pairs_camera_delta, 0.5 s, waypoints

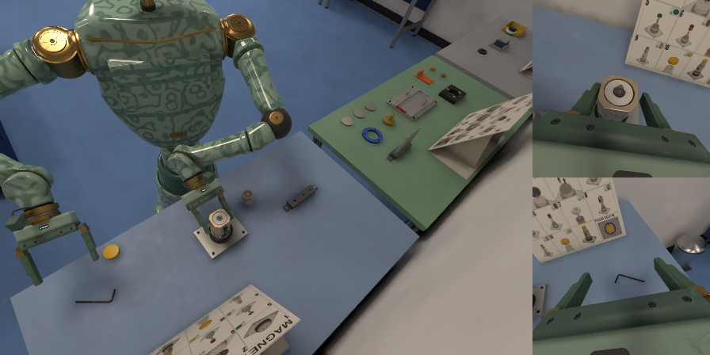R -471 212 644, 34 94 10, -87 35 -35, 110. L -141 134 809, 46 88 11, -78 46 -42, 70. Base. Camera 855, 10 -56 -82

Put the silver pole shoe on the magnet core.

R: position x=+0 y=+0 z=+0 | L: position x=-14 y=-29 z=-5 rotation rx=+0.4 ry=-0.1 rz=+0.2 | base forward=+0 left=+0 turn_left=+0.0
